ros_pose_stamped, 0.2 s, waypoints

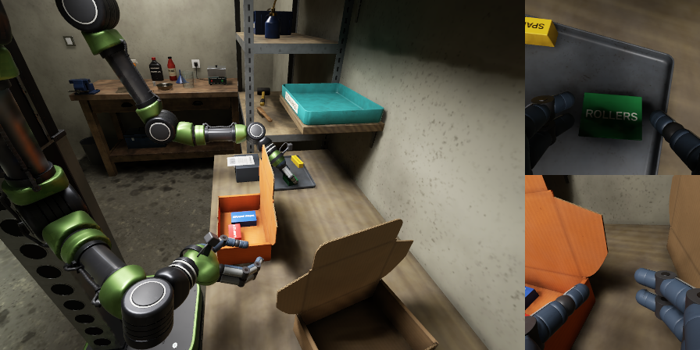R 476 -285 141, 87 37 -34, 38 -92 -3, 44, tips 0 -31 145, 12 30 147, -12 30 147. L 689 189 37, 57 14 -81, 23 -97 0, 73, tips 0 46 145, 12 -45 147, -12 -45 147. Base. Camera 453 -649 599, 12 83 -55, 99 -13 1
right_pose: {position: {x: 0.4760, y: -0.2850, z: 0.1405}, orientation: {x: -0.805, y: -0.150, z: -0.561, w: 0.123}}
right_gripper: {position: 0.0443}
right_thumb: {thumb_x: 0.0000, thumb_y: -0.0314, thumb_z: 0.1454}
right_index: {index_x: 0.0115, index_y: 0.0297, index_z: 0.1469}
right_middle: {middle_x: -0.0115, middle_y: 0.0302, middle_z: 0.1468}
left_pose: {position: {x: 0.6887, y: 0.1889, z: 0.0371}, orientation: {x: -0.945, y: -0.110, z: -0.305, w: 0.037}}
left_gripper: {position: 0.0733}
left_thumb: {thumb_x: 0.0000, thumb_y: 0.0457, thumb_z: 0.1452}
left_index: {index_x: 0.0115, index_y: -0.0446, index_z: 0.1467}
left_middle: {middle_x: -0.0115, middle_y: -0.0449, middle_z: 0.1466}
base: {forward: 0.0000, left: 0.0000, turn_left: 0.000}

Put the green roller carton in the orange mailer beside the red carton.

right_pose: {position: {x: 0.4755, y: -0.2847, z: 0.1409}, orientation: {x: -0.805, y: -0.150, z: -0.561, w: 0.123}}
right_gripper: {position: 0.0446}
right_thumb: {thumb_x: 0.0000, thumb_y: -0.0317, thumb_z: 0.1454}
right_middle: {middle_x: -0.0115, middle_y: 0.0309, middle_z: 0.1475}
left_pose: {position: {x: 0.6886, y: 0.1886, z: 0.0293}, orientation: {x: -0.945, y: -0.110, z: -0.305, w: 0.037}}
left_gripper: {position: 0.0740}
left_thumb: {thumb_x: 0.0000, thumb_y: 0.0460, thumb_z: 0.1452}
left_index: {index_x: 0.0115, index_y: -0.0450, index_z: 0.1467}
left_middle: {middle_x: -0.0115, middle_y: -0.0453, middle_z: 0.1466}
base: {forward: -0.0002, left: -0.0005, turn_left: 0.000}
